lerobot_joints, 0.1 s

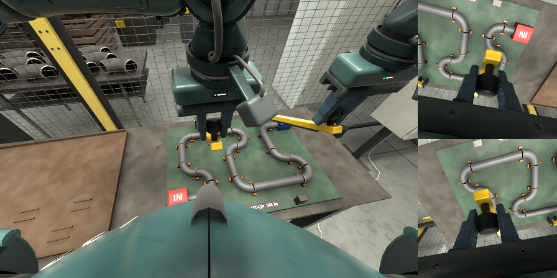R joints 120 64 -92 126 -70 99 54, 351 -244 258, 11 2 -99, -17 99 0, 28. L joints 115 14 -84 114 -69 93 111, 311 -9 258, 11 2 -99, -18 98 0, 28. Torso joints 335. Base. Head 0 49. Camera 110 -2 469, 65 0 -76, 0 -100 0
{"right_j1.pos": 119.7, "right_j2.pos": 64.4, "right_j3.pos": -91.9, "right_j4.pos": 126.0, "right_j5.pos": -70.2, "right_j6.pos": 98.5, "right_j7.pos": 53.5, "right_grip.pos": 25, "left_j1.pos": 114.8, "left_j2.pos": 14.4, "left_j3.pos": -83.7, "left_j4.pos": 113.9, "left_j5.pos": -69.2, "left_j6.pos": 93.3, "left_j7.pos": 111.4, "left_grip.pos": 25, "t1.pos": 334.5, "forward.pos": 0.0, "left.pos": 0.0, "turn_left.pos": 0.0, "pan.pos": 0.1, "tilt.pos": 49.0}

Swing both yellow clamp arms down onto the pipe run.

{"right_j1.pos": 115.3, "right_j2.pos": 67.3, "right_j3.pos": -94.2, "right_j4.pos": 132.2, "right_j5.pos": -69.9, "right_j6.pos": 97.6, "right_j7.pos": 56.3, "right_grip.pos": 22, "left_j1.pos": 109.6, "left_j2.pos": 13.8, "left_j3.pos": -86.0, "left_j4.pos": 119.5, "left_j5.pos": -69.1, "left_j6.pos": 88.4, "left_j7.pos": 116.0, "left_grip.pos": 22, "t1.pos": 334.7, "forward.pos": -0.1, "left.pos": 0.2, "turn_left.pos": 0.0, "pan.pos": 0.1, "tilt.pos": 49.0}
